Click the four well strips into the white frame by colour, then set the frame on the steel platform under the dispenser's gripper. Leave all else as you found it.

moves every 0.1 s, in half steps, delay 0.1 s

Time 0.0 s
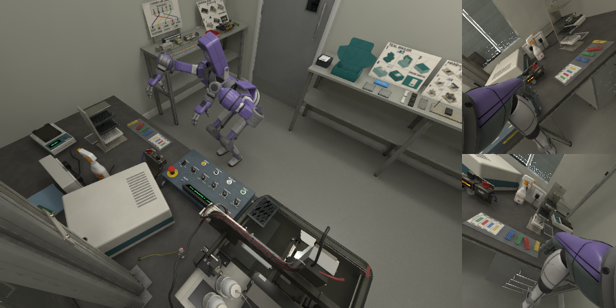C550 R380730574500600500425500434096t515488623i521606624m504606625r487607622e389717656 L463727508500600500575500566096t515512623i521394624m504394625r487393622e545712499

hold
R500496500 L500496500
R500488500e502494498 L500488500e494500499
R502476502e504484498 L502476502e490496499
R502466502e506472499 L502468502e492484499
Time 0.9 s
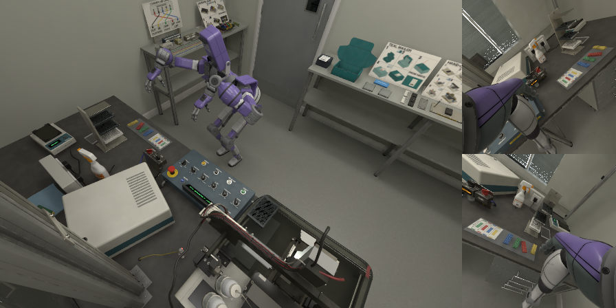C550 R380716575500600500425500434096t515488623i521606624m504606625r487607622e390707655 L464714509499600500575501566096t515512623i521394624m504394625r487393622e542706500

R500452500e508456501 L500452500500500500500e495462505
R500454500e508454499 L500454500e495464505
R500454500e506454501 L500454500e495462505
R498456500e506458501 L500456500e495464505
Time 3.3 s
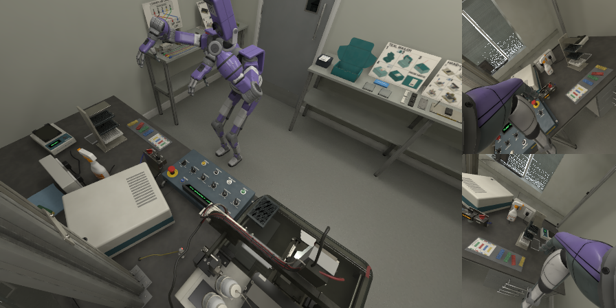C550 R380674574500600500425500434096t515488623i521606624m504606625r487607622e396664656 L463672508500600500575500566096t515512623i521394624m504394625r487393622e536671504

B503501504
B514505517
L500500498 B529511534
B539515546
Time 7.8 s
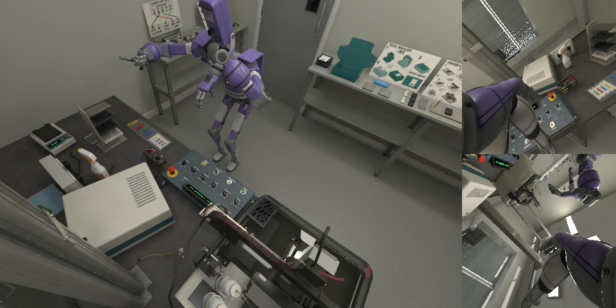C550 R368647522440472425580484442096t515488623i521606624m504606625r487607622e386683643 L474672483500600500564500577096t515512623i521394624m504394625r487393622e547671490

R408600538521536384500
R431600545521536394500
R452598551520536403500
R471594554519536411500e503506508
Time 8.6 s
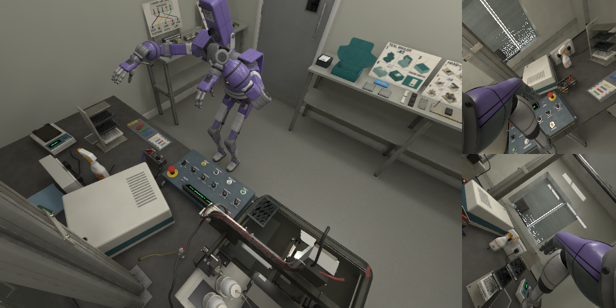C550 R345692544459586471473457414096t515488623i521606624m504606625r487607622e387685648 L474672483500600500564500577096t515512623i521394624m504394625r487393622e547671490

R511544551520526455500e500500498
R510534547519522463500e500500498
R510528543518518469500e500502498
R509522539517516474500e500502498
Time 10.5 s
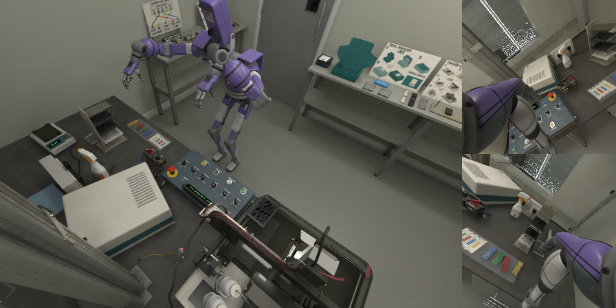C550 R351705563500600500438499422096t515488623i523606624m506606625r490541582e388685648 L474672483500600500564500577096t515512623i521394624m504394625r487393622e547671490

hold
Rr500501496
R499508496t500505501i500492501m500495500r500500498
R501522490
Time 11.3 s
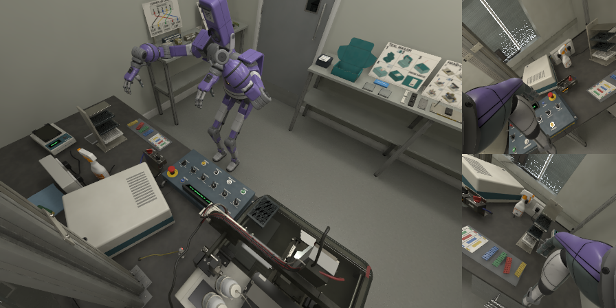C550 R351715558500600500440500420087t515495624i524596625m506599625r490540566e388689646 L474672483500600500564500577096t515512623i521394624m504394625r487393622e547671490

R496594452500474500500t500501500i500500501r500500499
R496592450500470500500i500501500r500501500
R496590452500468500500r500500501
R496594452500468500500t500499500
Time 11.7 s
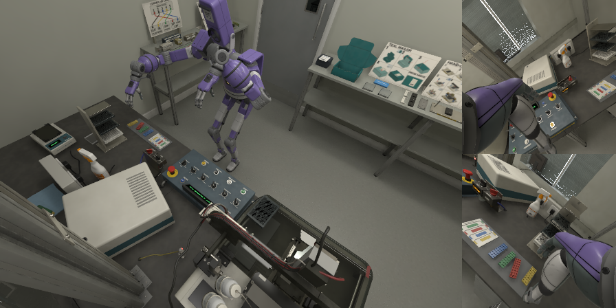C550 R350736547501600501460501408083t515497624i524596625m506596625r490541566e389699636 L474672483500600500564500577096t515512623i521394624m504394625r487393622e547671490

R496590454500474500500
R496592452500480502500
R496588456498486502500
R498582466
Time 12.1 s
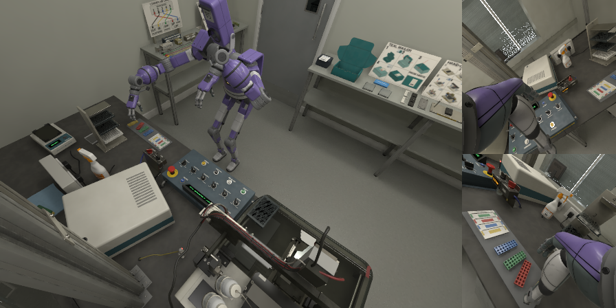C550 R349755537500600501475501403084t515497624i524596625m506596625r490540567e392706623 L474672483500600500564500577096t515512623i521394624m504394625r487393622e547671490

R497570478
R499552490
R500530498
R500514502
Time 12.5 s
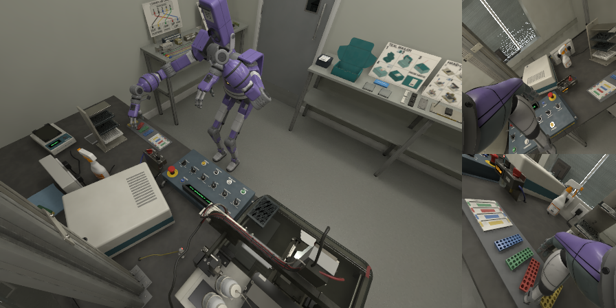C550 R349766534500600500475500403084t515497624i524596625m506596625r490540567e395710618 L474672483500600500564500577096t515512623i521394624m504394625r487393622e547671490

hold
hold
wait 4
R496508501
R494516503498500500500
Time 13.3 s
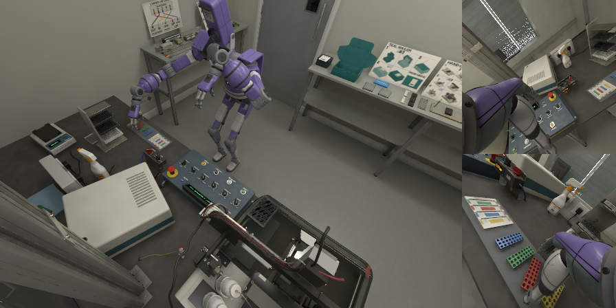C550 R349767535500600500475500403084t515497624i524596625m506596625r490540567e395710618 L474672483500600500564500577096t515512623i521394624m504394625r487393622e547671490

R496520501
R498520500t500502500i500497500m500497500
R500512498t500508500i500491500m500492500
R500508500t500511500i500489500m500489500
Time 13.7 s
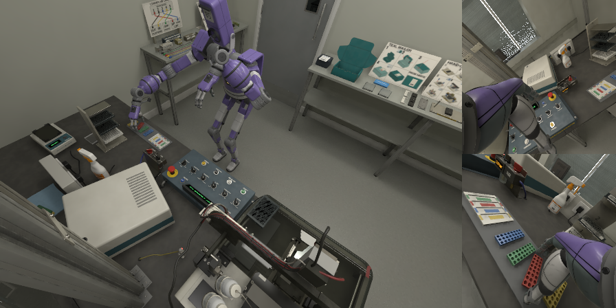C550 R348771535500600499475499403083t515498625i524595625m506595625r490540567e396711617 L474672483500600500564500577096t515512623i521394624m504394625r487393622e547671490

Rt500504500i500498500m500498500r500500499
Rt500509500i499496500m500496499r500500497
Rt501517500i499493500m500493499
Rt501517500i499491501r500500497
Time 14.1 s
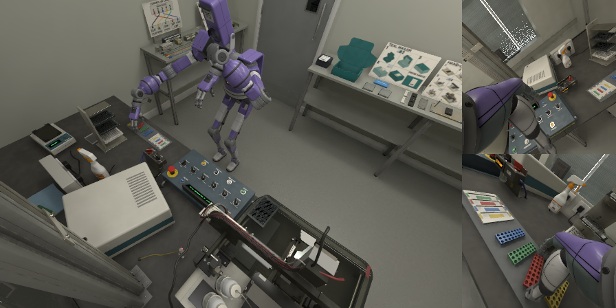C550 R348771535500600499475499403069t515504624i524589625m506589625r490540565e396712617 L474672483500600500564500577096t515512623i521394624m504394625r487393622e547671490

R500498500t501519499i499489500m500490499r500500497
R500484500r500500497
R504470498r500500497
R520464483500502500500i500490500r500500497
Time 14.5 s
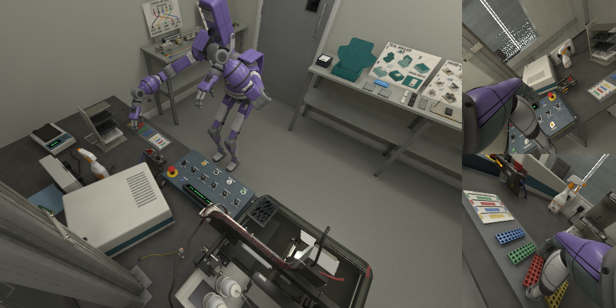C550 R348769535500600499475499403068t515505624i523588625m506588625r490540561e395711618 L474672483500600500564500577096t515512623i521394624m504394625r487393622e547671490

R544470464500506500500e496494502
R562482448500516500500t500519499r500501498
R573494440500526500500
R577502440500530498500
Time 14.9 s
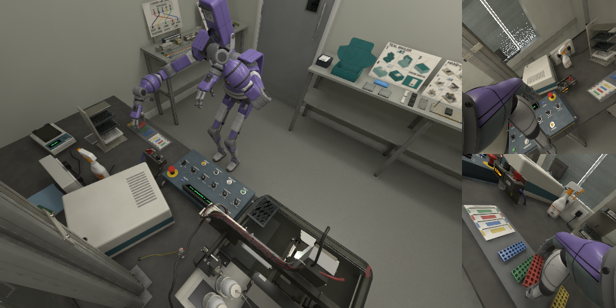C550 R355764529499600499470499405068t515505624i524588625m506588625r490541558e395710618 L474672483500600500564500577096t515512623i521394624m504394625r487393622e547671490

R571500442500532500500r500501499
R571498440500534500500
R577500438500534500500
R575502438500526500500t501519499r500501499
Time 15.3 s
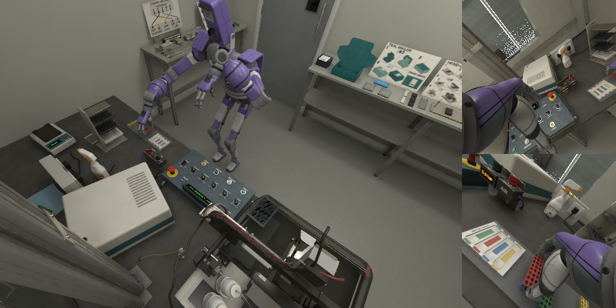C550 R373764514500600499446499416068t515505624i524588625m506588625r490542557e402716608 L474672483500600500564500577096t515512623i521394624m504394625r487393622e547671490

R579502437500518500500
R575500440
R564502447e530500452
R540514467e520500467
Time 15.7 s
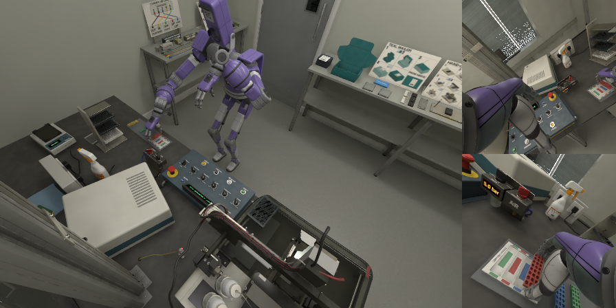C550 R388765502500600500437500422068t515505624i524588625m506588625r490543556e409718596 L474672483500600500564500577096t515512623i521394624m504394625r487393622e547671490

R518522484e512504486
R508520497
hold
hold
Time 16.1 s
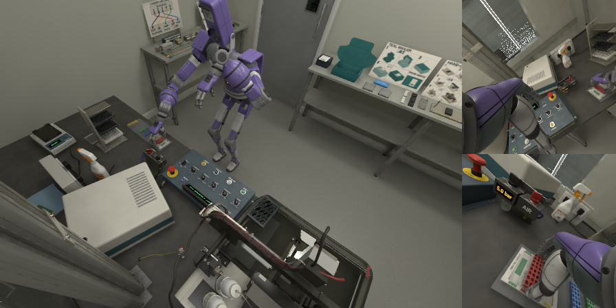C550 R392768499500600500437500422068t515505624i524588625m506588625r490543556e411719594 L474672483500600500564500577096t515512623i521394624m504394625r487393622e547671490

hold
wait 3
R498502500498502498500
R498502500496504497500t502519500
R498504500
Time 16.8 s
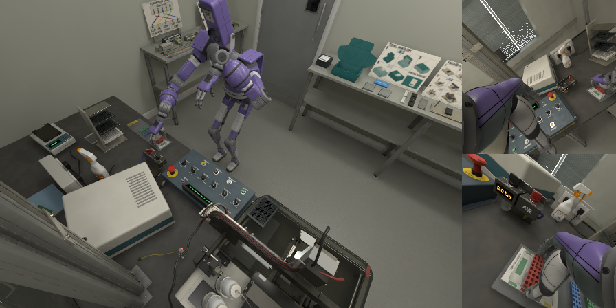C550 R392768499500600499437499423068t515505624i524588625m506588625r490543556e411720594 L474672483500600500564500577096t515512623i521394624m504394625r487393622e547671490

R498506498
R500510500
R500510500t501514500i499493500m500494500
R500508500t500505500i500498500m500498500
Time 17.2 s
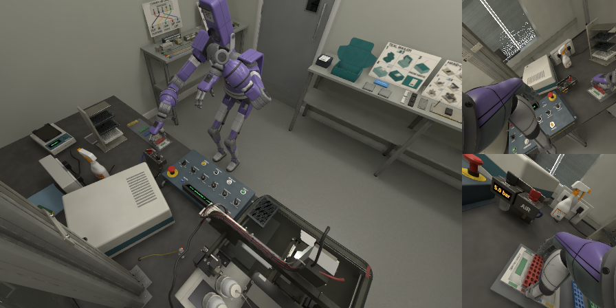C550 R392769499501600498436499423068t516505625i524588625m506588625r490543556e411720594 L474672483500600500564500577096t515512623i521394624m504394625r487393622e547671490

Rt500499500i500501500m500501500
Rt500499500i500501500m500501500
Rt500499500i500502500m500502500
R500502500t500498500i500502500m500503500
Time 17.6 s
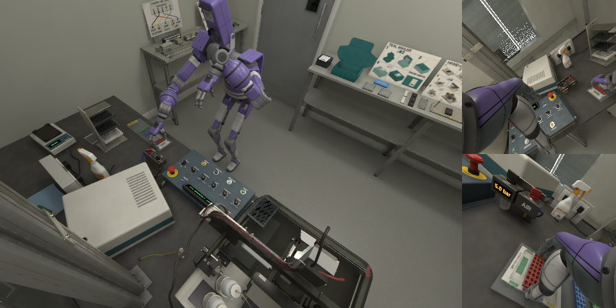C550 R392770499501600498436499423071t516503625i524589625m506589625r490543556e412720594 L474672483500600500564500577096t515512623i521394624m504394625r487393622e547671490

Ri500502500
R502498500t500498500
R502484502
R507472509i500501500m500501500
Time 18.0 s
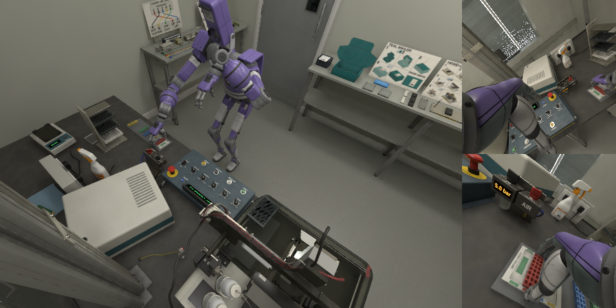C550 R392770499501600498436499423076t516501625i524591625m506592625r490543556e412720594 L474672483500600500564500577096t515512623i521394624m504394625r487393622e547671490

R526476527502498502500t500501500i500502500m500502500r500498505
R542492545504498501500r500499505
R540508541504498501500r500499505
R523516525t499500500r500499505
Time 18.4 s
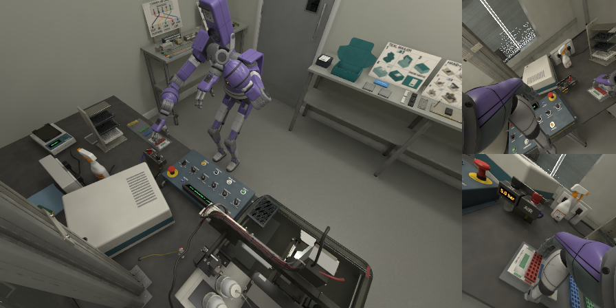C550 R397766504500600499437499422077t516501625i524593625m506593625r490541560e410722599 L474672483500600500564500577096t515512623i521394624m504394625r487393622e547671490

R509518511r500499505
R502518504
R500518500
R500522502m500500501
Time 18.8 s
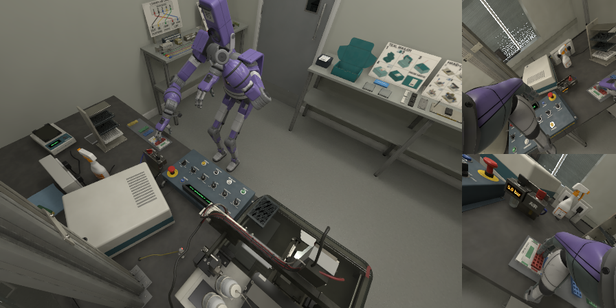C550 R400768507499600499437499422077t515501625i524593625m506593624r490540565e411724602 L474672483500600500564500577096t515512623i521394624m504394625r487393622e547671490

R500528502504500498500
R500532502i500501500m500500502
hold
Rm501502502
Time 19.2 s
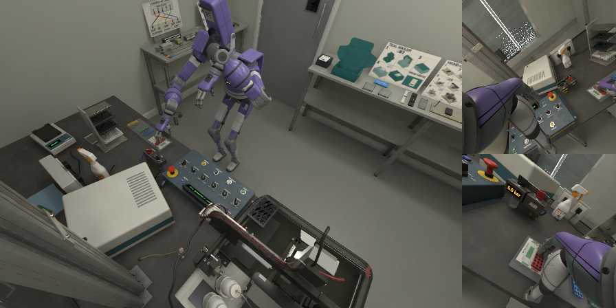C550 R399769506498600497437496422076t515501625i524591625m506592624r490540566e411725603 L474672484499600500564500577096t515512623i521394624m504394625r487393622e547671490

Ri500503500
hold
R501526504t500497500i500506500m501505503
R501514504i500508500m501507503
R497496504t500497500i500507499m502508502
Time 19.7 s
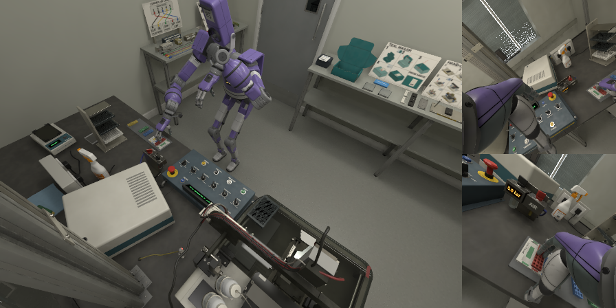C550 R400769507498600497437496422082t515498625i524597626m506593625r490540566e411725603 L474672484500600500564500577096t515512623i521394624m504394625r487393622e547671490

R481480511i500500499e480480503
R460466517i500498500m501507501
R435468529i500498500m499499499
R418488539m499497499
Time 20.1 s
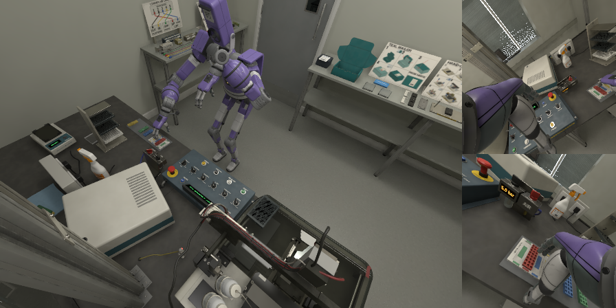C550 R394764509500600500437499422087t515497625i524597625m508601627r490540566e408722604 L474672483500600500564500577096t515512623i521394624m504394625r487393622e547671490

R409498542m499496499
R406500540
R408500540
R411500542
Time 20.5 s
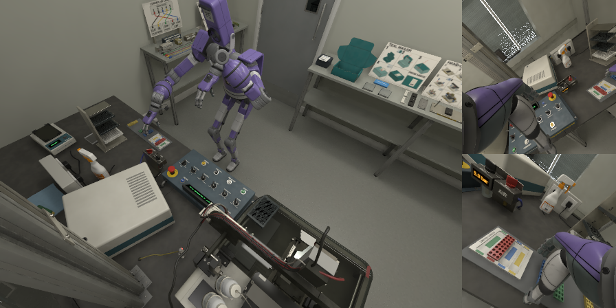C550 R373764519500600500437500422084t515497625i524596625m506596626r490540566e401717613 L474672483500600500564500577096t515512623i521394624m504394625r487393622e547671490

R414500539e477476523
R427504532
R448512523
R474520514
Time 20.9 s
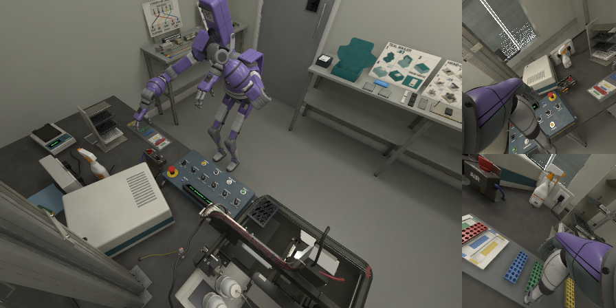C550 R358764526500600500437500422084t515497625i524596625m506596626r490540566e397714616 L474672483500600500564500577096t515512623i521394624m504394625r487393622e547671490

R493516505
hold
hold
hold
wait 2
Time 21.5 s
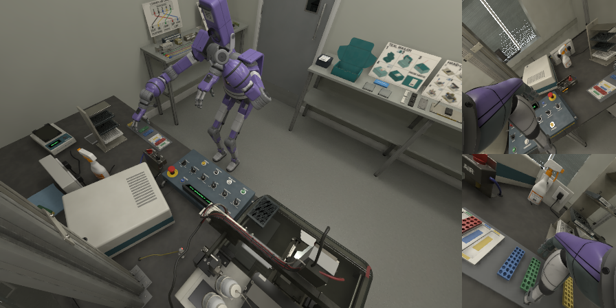C550 R357766527500600500437500422084t515497625i524596625m506596626r490540566e398714616 L474672483500600500564500577096t515512623i521394624m504394625r487393622e547671490

hold
R500510500498498500500
R502520500498498502500
R502522500
R502520500t500502500i500496501m500498500
R500514500t500507500i500490501m500492500
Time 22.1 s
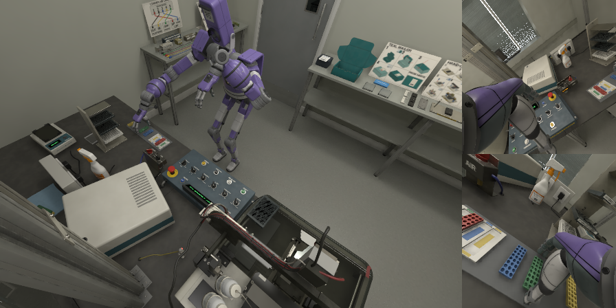C550 R357770526499600499438499422084t515497625i524596625m506596626r490540566e399716616 L474672483500600500564500577096t515512623i521394624m504394625r487393622e547671490

R500510502t500511500i500489500m500489500
Rt500504500i500501500m500499500
Rt500504500i500501500m500500499
Rt501510500i500496500m500497499r500500497
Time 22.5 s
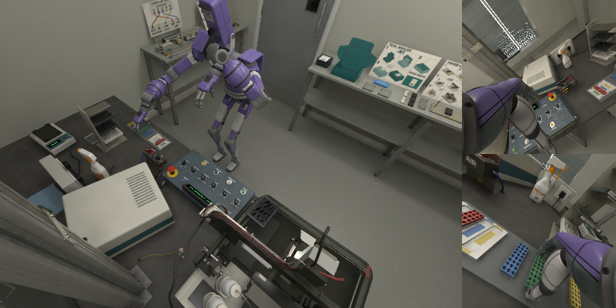C550 R357771527499600499438499422072t515503625i524591626m506590625r490540566e399716616 L474672483500600500564500577096t515512623i521394624m504394625r487393622e547671490

Rt501516500i499492500m500492499
R500498498r500500497
R500484498t501518499i499491500m500490499r500500497
R503468496i500490500
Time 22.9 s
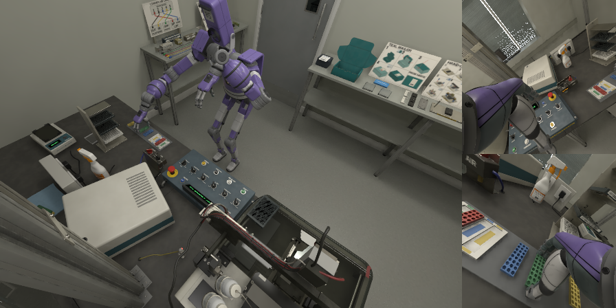C550 R357771527499600499438499422068t515505625i523589626m506589625r490541562e399716616 L474672483500600500564500577096t515512623i521394624m504394625r487393622e547671490

R524462481t500517499r500500497
R549470461r500501497
R569484445
R578494435i499491500r500501498
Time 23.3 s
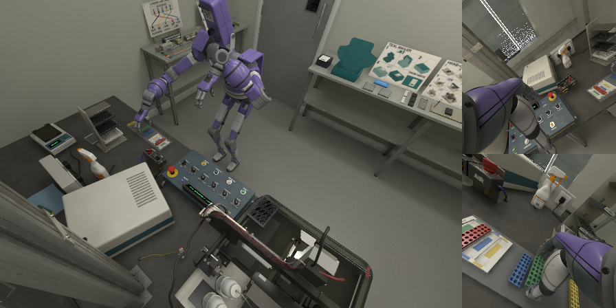C550 R364764521499600499438499422068t515505625i524588626m507588625r490541559e399715614 L474672483500600500564500577096t515512623i521394624m504394625r487393622e547671490

R584500431e527510444
R586500430500502500500r500501498e529506442
R584500433
R582502435
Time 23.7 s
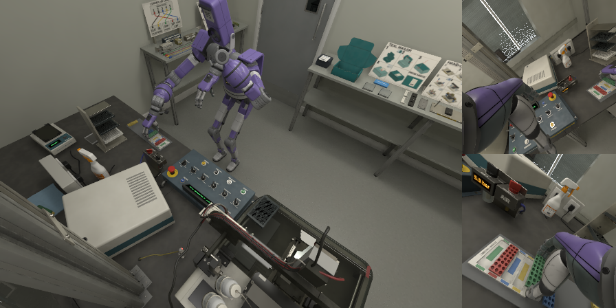C550 R381764507499600499437499422068t515505625i524588626m507588625r490542556e404717603 L474672483500600500564500577096t515512623i521394624m504394625r487393622e547671490

R578500435
R569504445
R546514464
R524524481
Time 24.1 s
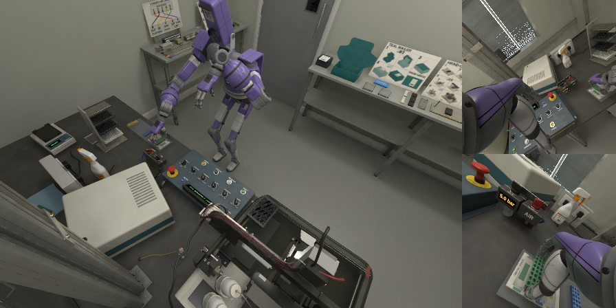C550 R397765494499600500437499422068t515505625i524588626m507588625r490543556e414719590 L474672483500600500564500577096t515512623i521394624m504394625r487393622e547671490

R507518495
hold
hold
hold
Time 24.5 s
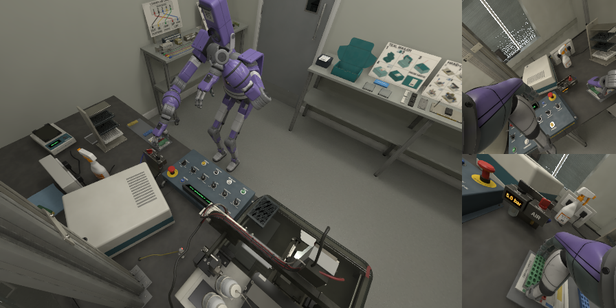C550 R398768494499600499437499422068t515505625i524588626m507588625r490543556e415719589 L474672483500600500564500577096t515512623i521394624m504394625r487393622e547671490

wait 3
R500502498
R500504498
R500506498
R498510500
R500510500
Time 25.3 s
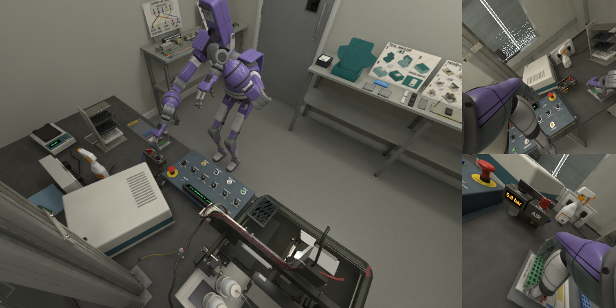C550 R398768493499600499437499422068t515505625i524588626m507588625r490543556e415719589 L474672483500600500564500577096t515512623i521394624m504394625r487393622e547671490

R500510500t501513500i500493500m499493500
Rt500504500i500498500m500498500
R500504500t500499500i500501500m500501500
Rt500499500i500502500
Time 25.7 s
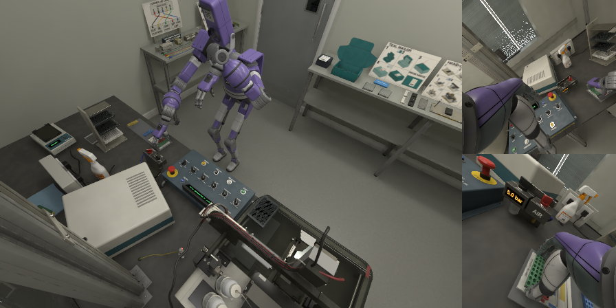C550 R398770493499600499437499422069t515504624i524589625m506589625r490543556e416720589 L474672483500600500564500577096t515512623i521394624m504394625r487393622e547671490

Rt500499500i500502500m500502500
R500504500502500500500t500498500i500503500m500503500
Rt500498500m500504500
Rt500497500
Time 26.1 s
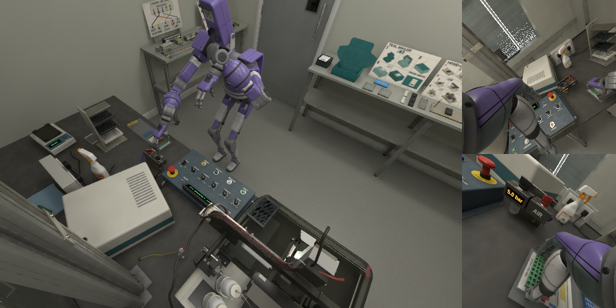C550 R398770493499600500437499422074t515502624i524592626m506591625r490543556e416720588 L474672483500600500564500577096t515512623i521394624m504394625r487393622e547671490

R500498502m500501500
R501484504
R505470507
R522474527t500501500r500499504
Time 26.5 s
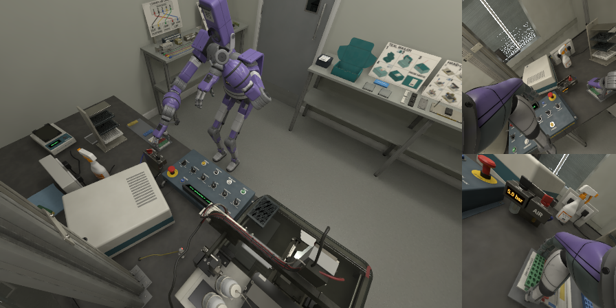C550 R398769494499600500437499422078t515500624i524593626m506593625r490543556e415720589 L474672483500600500564500577096t515512623i521394624m504394625r487393622e547671490

R538490547500500498500r500499505e484518546
R534508544r500499505
R522516527r500499505
R510520513i500501500r500499505
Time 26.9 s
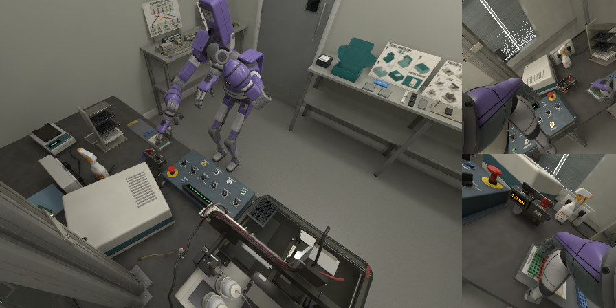C550 R404767502500600499437499422077t515501624i524593626m506593625r490541561e413723597 L474672484500600500564500577096t515512623i521394624m504394625r487393622e547671490

R502516504
R500518500
R500524502m500501501
R500528502
